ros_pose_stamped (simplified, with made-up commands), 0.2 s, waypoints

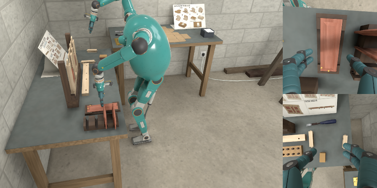R 404 -406 1023, 30 0 -95, -3 -100 -1, 68, tips 0 -43 145, 12 42 146, -12 42 146. L 365 462 840, -1 0 -100, 0 100 0, 88, tips 0 53 145, 12 -52 147, -12 -52 146. Base. Camera 352 1660 1703, -17 -80 -57, -98 20 1
right_pose: {position: {x: 0.4044, y: -0.4060, z: 1.0229}, orientation: {x: -0.988, y: 0.018, z: -0.153, w: 0.001}}
right_gripper: {position: 0.0676}
right_thumb: {thumb_x: 0.0000, thumb_y: -0.0429, thumb_z: 0.1451}
right_index: {index_x: 0.0115, index_y: 0.0417, index_z: 0.1463}
right_middle: {middle_x: -0.0115, middle_y: 0.0418, middle_z: 0.1465}
left_pose: {position: {x: 0.3647, y: 0.4622, z: 0.8396}, orientation: {x: -0.002, y: -1.000, z: 0.001, w: 0.006}}
left_gripper: {position: 0.0876}
left_thumb: {thumb_x: 0.0000, thumb_y: 0.0529, thumb_z: 0.1455}
left_index: {index_x: 0.0115, index_y: -0.0520, index_z: 0.1466}
left_middle: {middle_x: -0.0115, middle_y: -0.0517, middle_z: 0.1463}
base: {forward: 0.0000, left: 0.0000, turn_left: 0.000}

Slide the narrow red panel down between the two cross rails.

right_pose: {position: {x: 0.4045, y: -0.4053, z: 1.0234}, orientation: {x: -0.988, y: 0.016, z: -0.152, w: 0.003}}
right_gripper: {position: 0.0685}
right_index: {index_x: 0.0115, index_y: 0.0428, index_z: 0.1463}
left_pose: {position: {x: 0.3634, y: 0.4609, z: 0.8113}, orientation: {x: 0.001, y: -1.000, z: 0.002, w: 0.003}}
left_gripper: {position: 0.0753}
left_thumb: {thumb_x: 0.0000, thumb_y: 0.0493, thumb_z: 0.1465}
left_index: {index_x: 0.0115, index_y: -0.0477, index_z: 0.1466}
left_middle: {middle_x: -0.0115, middle_y: -0.0469, middle_z: 0.1462}
base: {forward: -0.0005, left: 0.0004, turn_left: 0.000}
